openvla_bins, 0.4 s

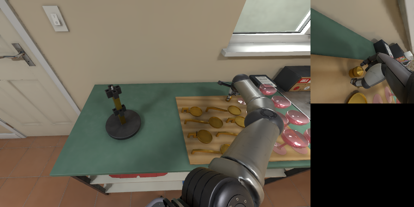R 472 -44 778, 0 69 72, 68 -53 51, 29, tips 13 11 104, 13 67 106, 5 37 62, -8 34 56. Base. Head -37 46. Camera 576, 0 -69 -72

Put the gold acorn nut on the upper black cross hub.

128 128 128 128 128 128 56 128 134 128 128 122 127 128 128 128 128 128 128 128 128 128 128 128
